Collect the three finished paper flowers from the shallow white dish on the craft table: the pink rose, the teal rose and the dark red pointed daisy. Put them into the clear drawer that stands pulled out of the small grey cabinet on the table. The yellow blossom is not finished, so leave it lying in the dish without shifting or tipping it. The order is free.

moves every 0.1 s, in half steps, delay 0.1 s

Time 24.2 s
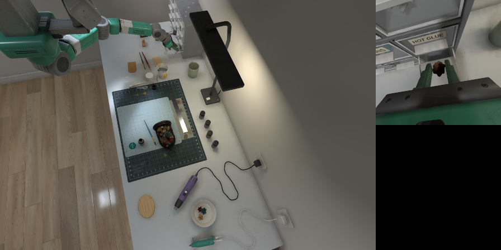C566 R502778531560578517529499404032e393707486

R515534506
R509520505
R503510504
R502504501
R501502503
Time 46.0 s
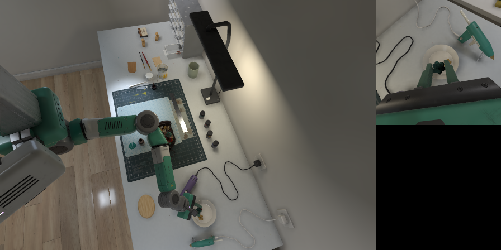C566 R533765248565572475464500407029e468697343

R473480499497538494500
R473480499496540495500
R473480499496540495500
R471478498496540495500
R472478496496540495500
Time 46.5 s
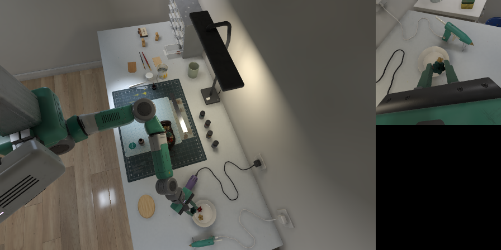C566 R526760248556568453435500424029e464690353

R473480499495538497500
R478482499495534497500e496438507
R480486498496528498500
R489492499498516499500
hold
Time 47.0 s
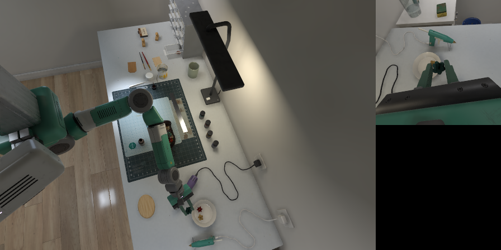C566 R520756248542564436416501445029e463678355

hold
R500500500
hold
B499500502
B497501507
B494501515
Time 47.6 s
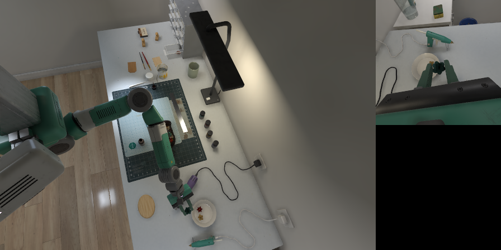C566 R520756248542564436416500446029e463678356

B490501524
B486502532
B482504539
B479505547
B476506553
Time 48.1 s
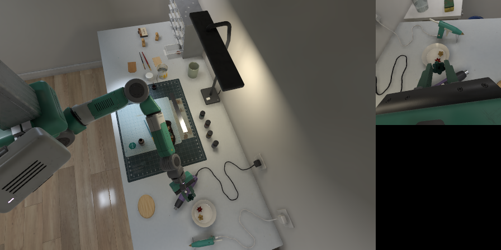C566 R525756270548564441422500437029e455678373

B473507559
R500500500 B469510566
B467513572
B465516575
B464518579
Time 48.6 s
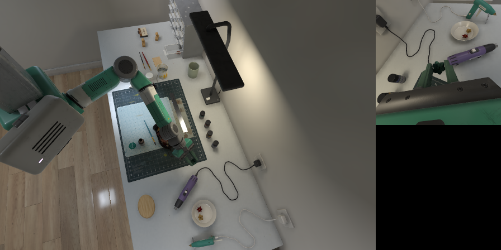C566 R528756320561564453439500421029e436678405

B462521582
B463524584
B464527585
B465530586
B466532587
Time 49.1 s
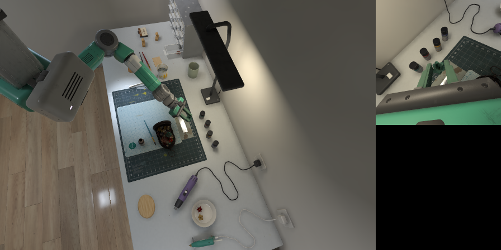C566 R519756388572564474465500406029e406678443

B469533586
B473534583
B476534580
B479534577
B483532573
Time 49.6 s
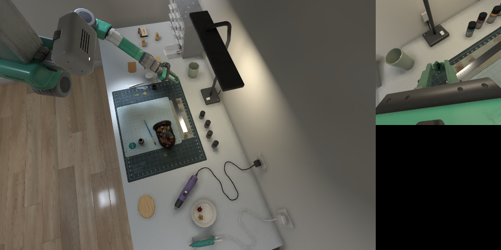C566 R497756454577564497495500400029e373677471

B486530568
B488528563
B491525556
B494522550
B495519542
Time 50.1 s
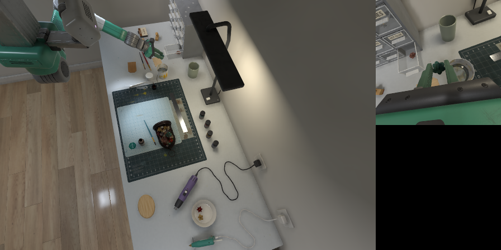C566 R471756499575564514519500402029e349678486

B496515536
B498512528
B499508519
B499505511
hold
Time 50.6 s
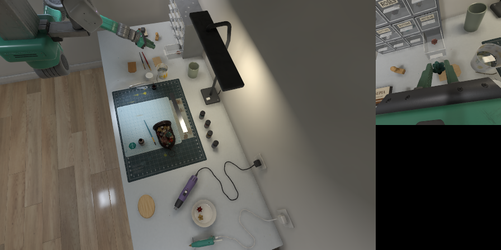C566 R458756516573564522529500404029e339678491

hold
hold
hold
hold
R529508509498500508500
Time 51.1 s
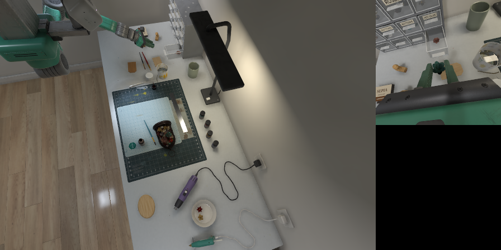C566 R458756517573564523529500404029e339678491

R557516518495500513500
R576516524496500516500
R568518522495500518500e645432482
R566514525496500516500e628462479
R582514529496498516500e592532491
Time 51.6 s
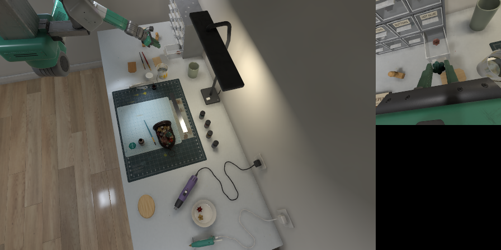C566 R471760521565573520529500404029e369665489

R585528529495498518500
R574550523493500517500
R561564518497500510500
R542574514
R534576509
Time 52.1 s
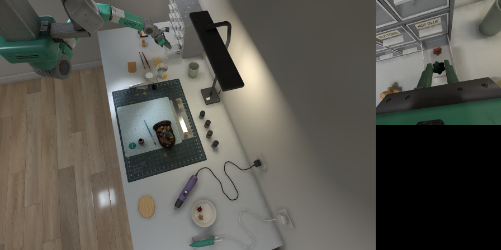C566 R490770527557581517529500404029e385687488

R527568508
R521556507
R513540505
R507526504
R504514502
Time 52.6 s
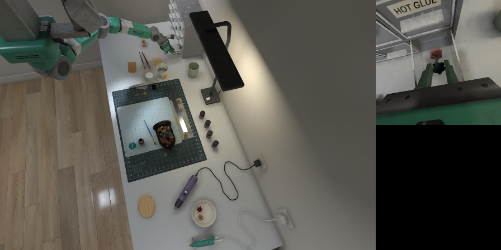C566 R495784529556581517529500404029e392699484

R504508502499500502500
hold
hold
hold
R499500502500500500511
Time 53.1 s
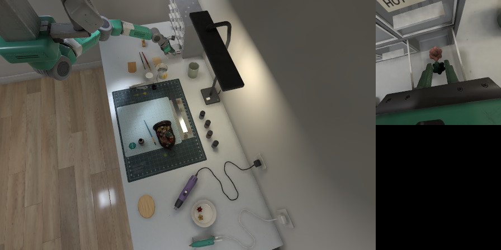C566 R496785529556581517529500404029e393701483

R500500500
hold
hold
R498498499
R492482498501498498500
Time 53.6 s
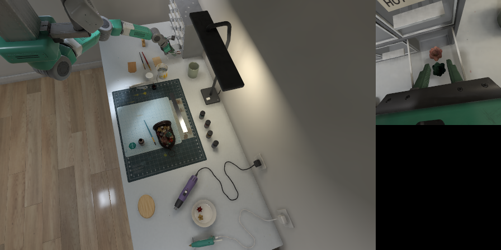C566 R496785529556581517529500404040e393700484

R483462498
R473442494
R469432490
R463426489
R456426489499500497500
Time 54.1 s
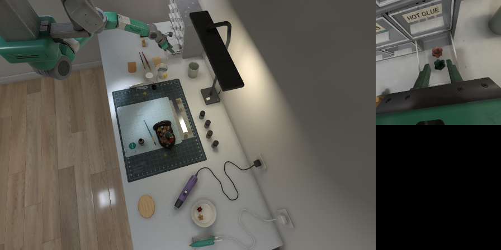C566 R490773528557580518530500405040e384685488

R442436489503500490500
R427446487504498484500e424416509
R415464488506498481500e408442509
R414472487505498478500e376492514
R419480485505500478500
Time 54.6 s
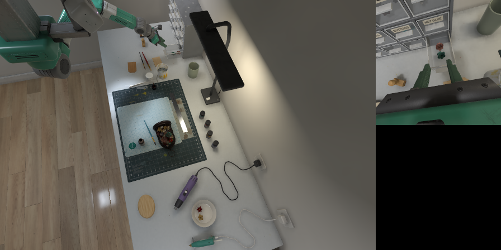C566 R474759525565573522531501405040e363670491

R428480485504498480500
R454484493503498486500
R480492498502500492500
R499496502
hold
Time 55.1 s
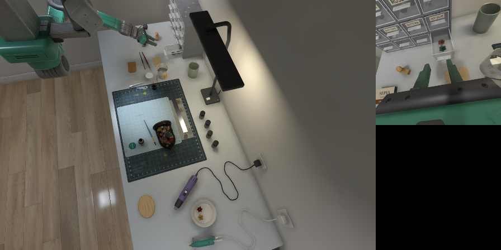C566 R462756523573564525532500405040e343679491

hold
B500500499
B500498495
B501495487
B502491478
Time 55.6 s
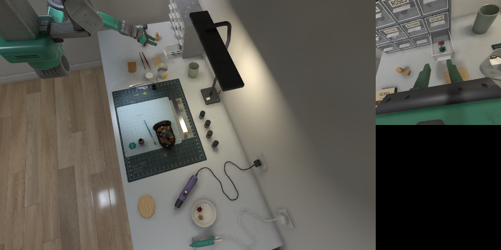C566 R463756522573564524531500405040e345679491

B502488469
B502485462
B503482454
B505479447
B506476440
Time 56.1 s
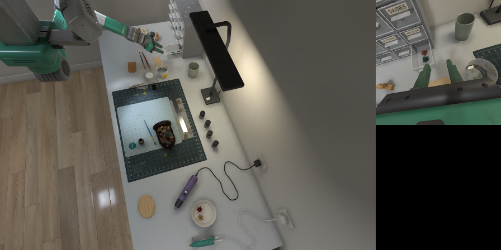C566 R480756500576564514518500402040e361679484

B508473434
B510471430
B512469426
B515467421
B518467417
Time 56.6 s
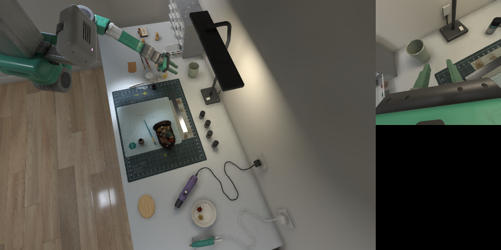C566 R506756451577564495493500400040e389679464

B521467416
B523467414
B525468414
B526471415
B528474416
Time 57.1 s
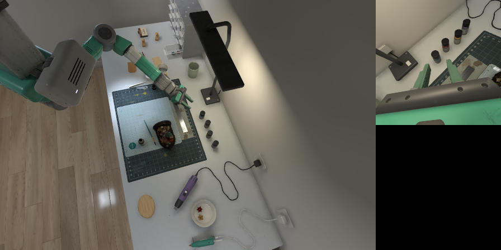C566 R527756383571564471463500407040e420679432

B528476418
R500500500 B528478421
B528481425
B527485429
B525487434
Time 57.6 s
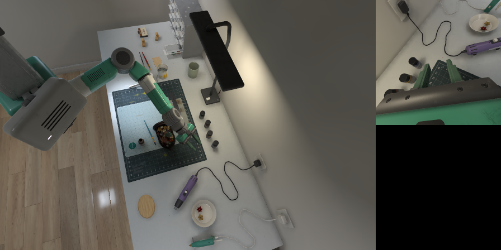C566 R533756319560564452438500422040e444679398

B523490440
B520492448
B518494454
B514496462
B511497470
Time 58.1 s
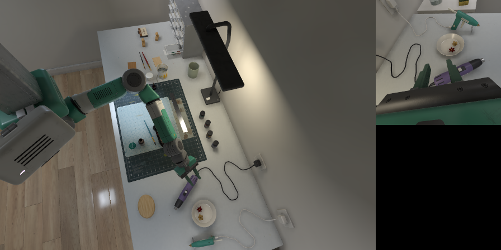C566 R529756277550564441424500435040e457679374

B508498478
B505499487
hold
hold
hold
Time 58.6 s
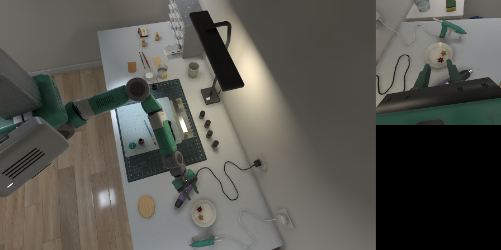C566 R526756266546564439420500440040e459679368

hold
hold
R511524483506500506500
R524548465513500509500
R537560450517500511500e541470376
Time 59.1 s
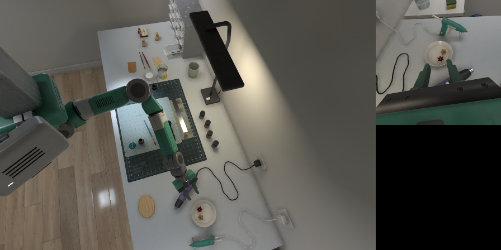C566 R528760263544568441420500440040e462677361

R540562449518500512500e534506389
R538556452518500512500e524544415
R527552460517500511500e516560438
R515534476510500508500
hold
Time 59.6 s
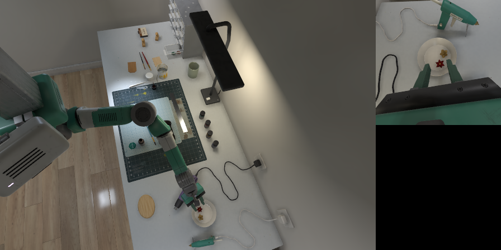C566 R536773252537579450420500440040e468684341

R502502501
hold
hold
R506516497507500504500
R511534492513500509500
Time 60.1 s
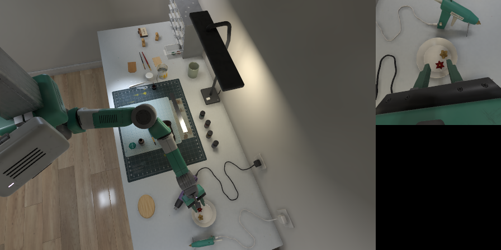C566 R537775253536580452420500440040e468686340

R511548483517500511500
R509552487515498510500
R507546492511498506500
R504538497
R503524499
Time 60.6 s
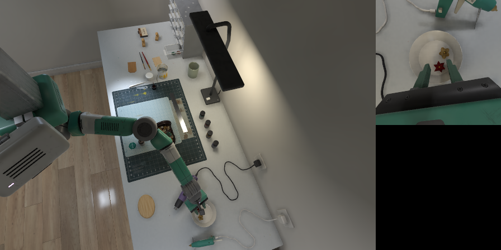C566 R539786250531587460420500440040e469695330

R501516498500500500497
R501506498500500500496
R500506500
R500504500500500500497
R500502500
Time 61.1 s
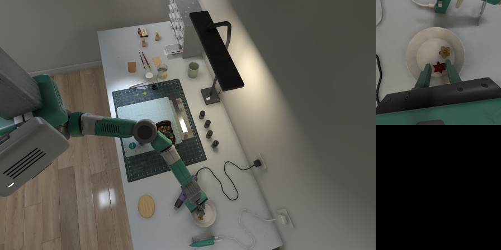C566 R539788250530587460420500440033e468698329

R500498500500500500497
hold
R500500500
hold
hold
R499480502
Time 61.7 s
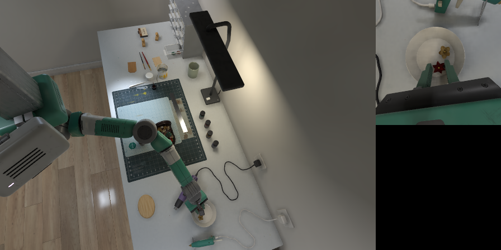C566 R539788250530587460420500440031e468697329

R496458507
R489432517495500497500
R477422526490502492500
R462420540484502487500
R448424553479502484500e480410599
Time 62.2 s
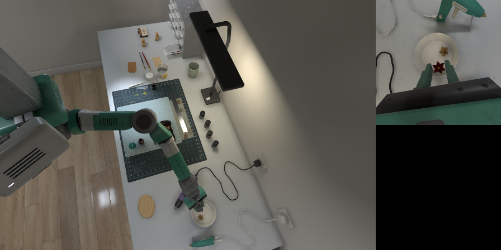C566 R535773254535582455420501440031e468682340

R437432564475504484500e467444626
R433436563472506485500e455496647
R440444554474504485500e448534643
R452450542480502487500
R474468522487502491500
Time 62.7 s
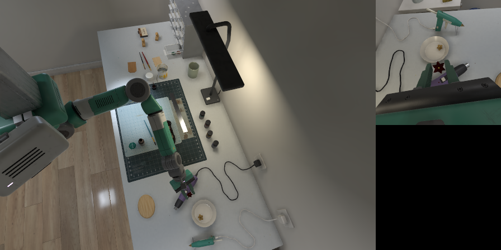C566 R520757268544567440419500442031e457680372

R491486509
hold
hold
R500502500
hold
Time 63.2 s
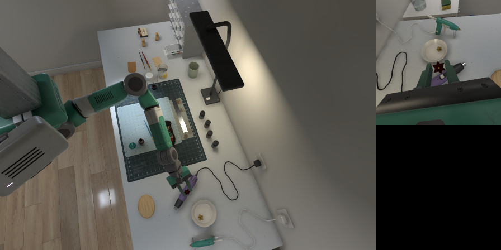C566 R519756269544564438418500442031e456681375

hold
B498500504
B496501511
B492502520
B489502529
B486503537
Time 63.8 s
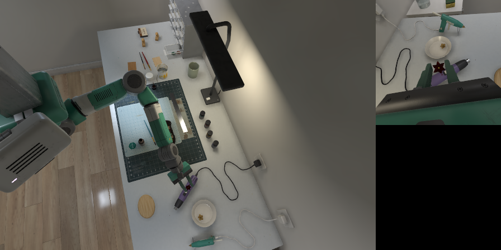C566 R521756279548564440422500438031e452681382

B483504544
B479506552
B477508558
B474509564
B472511569
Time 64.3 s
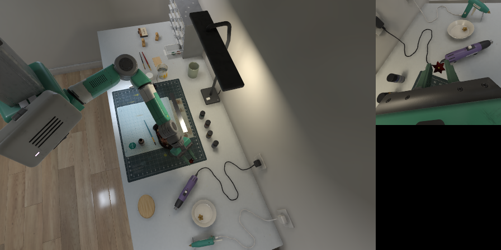C566 R525756319558564450435500424031e438681406

B470514574
B469517579
B469519581
B469522584
B469524584
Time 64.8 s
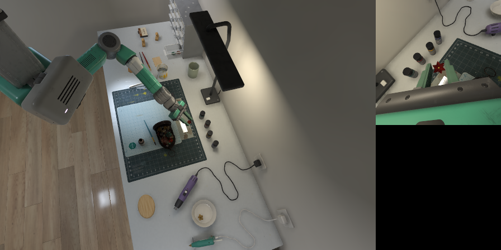C566 R520756381570564469459500409031e412681439

B470526586
B472529586
B475530584
B477530583
B480529580
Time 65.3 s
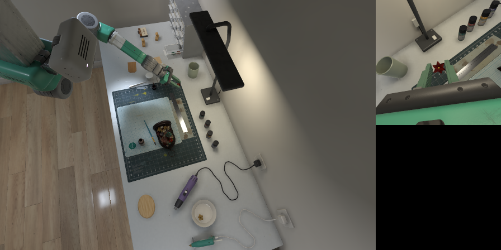C566 R501756445576564492489500401031e379681468

B483529577
B486528572
B489526566
B491523560
B493521554
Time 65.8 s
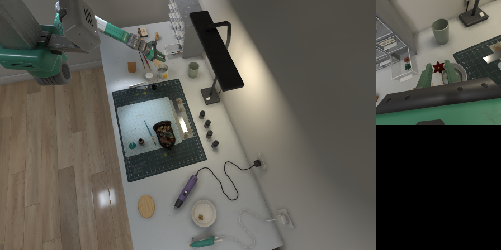C566 R475756493576564511515500401031e352681484

B495519548
B496516541
B497512533
B498509525
B499506516
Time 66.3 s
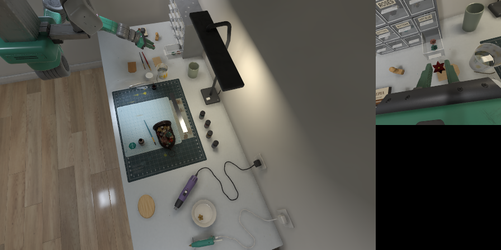C566 R457756516573564522528500404031e337681490

hold
hold
hold
hold
hold
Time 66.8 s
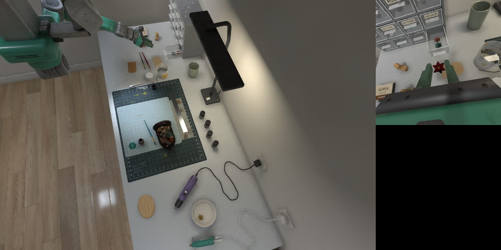C566 R456756518573564523530500404031e336681490

R522506505496500511500
R543514513493500521500
R568512522492500530500e641426505
R572516524491498536500e631470499
R577516522489500537500e625510496
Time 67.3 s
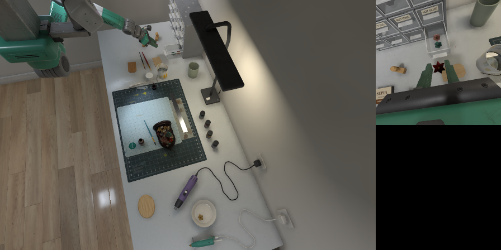C566 R467759521560578520530501405031e359670491

R579518518486500538500e624536491
R577518517488500539500e631550481
R574522518489500537500e641558468
R562542516491500529500e630566460
R546564512494498524500e614576451
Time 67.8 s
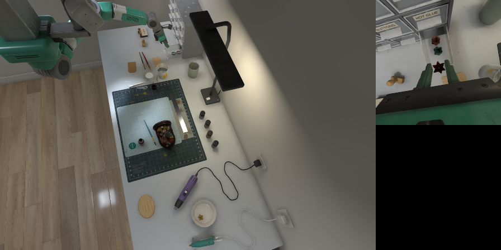C566 R486764526534594509529499404031e391683486

R522580505
R508582502
R495572504502500501500
R498558504
R500538500
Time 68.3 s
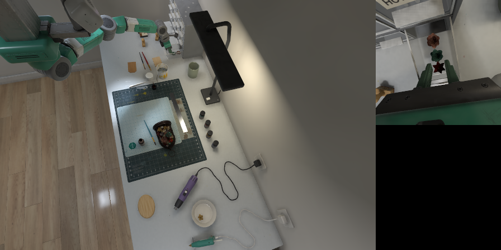C566 R488782527528596508529500404031e402698479

R500522500
R499512502
R499508502500500500497
R500504500500500500496
hold
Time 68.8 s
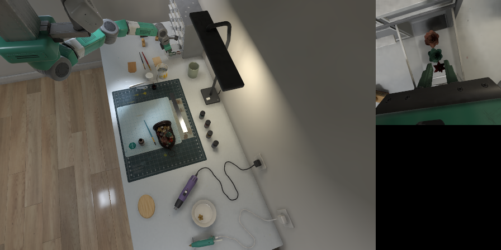C566 R488786527528596508529500404026e403701478

R500500500500498500497
hold
hold
R500500500
hold
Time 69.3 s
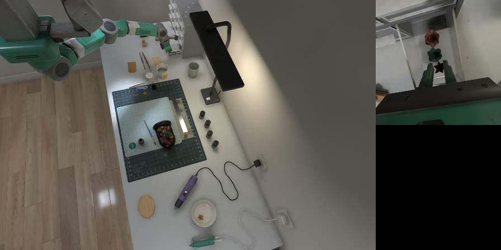C566 R489786527528596509530500405024e403700478

R500500500500500500497
R501502498500500500496
hold
hold
R499504497500502500518
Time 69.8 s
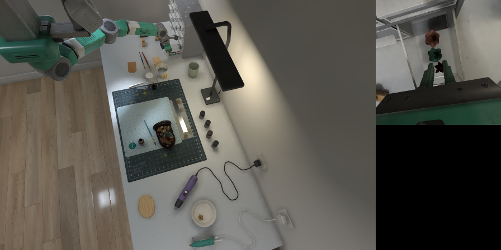C566 R489785527528596509530500405022e403700478

hold
hold
hold
R502498501
R500480500
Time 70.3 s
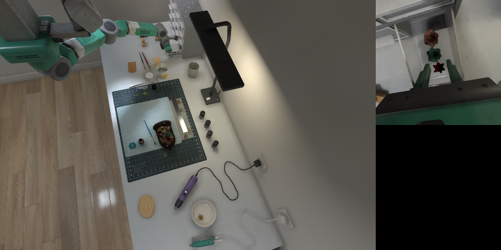C566 R489786527528596508529500404040e403701478

R499458497502500501500
R500432500
R498420499
R487414495502500492500
R466420491504500484500
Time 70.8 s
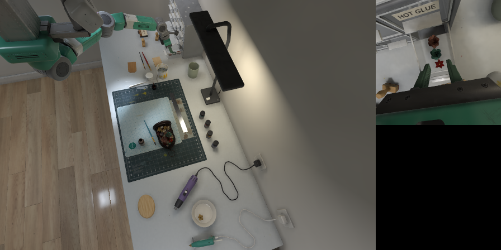C566 R488770526529595510529501404040e397688483

R443442487507500474500
R433466481508502468500
R426480477509502464500
R424482476510502462500
R424482476510500462500e388456504
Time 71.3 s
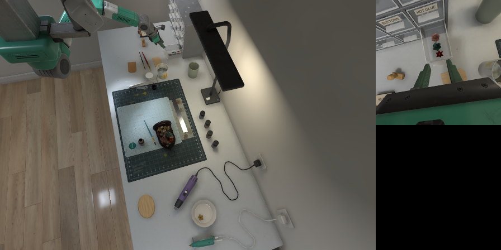C566 R472760522553583518529502404040e367671491

R426484473509502464500e372504505
R432486474507502467500
R443486480506502469500
R467490489504500480500
hold
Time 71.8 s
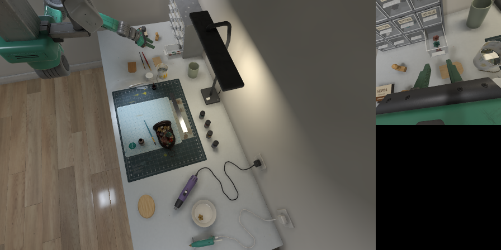C566 R457756517573565522529500404040e337681490

hold
hold
hold
hold
hold
